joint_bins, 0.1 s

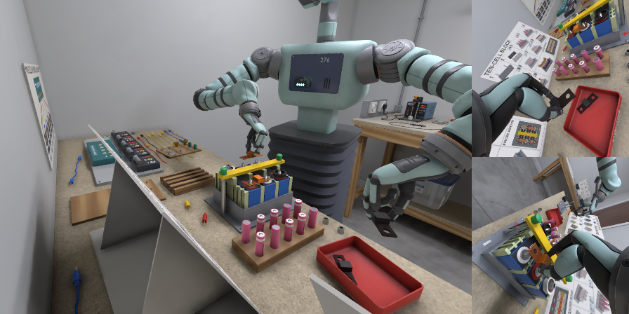R joints 45 43 -54 126 65 -80 25, 389 -47 146, 30 -9 -95, 29 96 0, 10, tips 13 23 104, 13 53 105, 5 37 53. L joints 49 59 -40 71 123 -78 -29, 547 321 158, 0 -1 -100, -50 87 -1, 9, tips 14 -24 105, 14 -54 105, 6 -37 53. Torso joints 353. Base. Camera 966 331 378, -75 -57 -34, -61 79 2

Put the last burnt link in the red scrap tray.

128 128 128 128 128 128 128 0 128 128 128 128 128 128 128 128 128 124 120 129 116 125 132 116 0 128 128 128 128 128 128 128 128 128 128 128 128 128
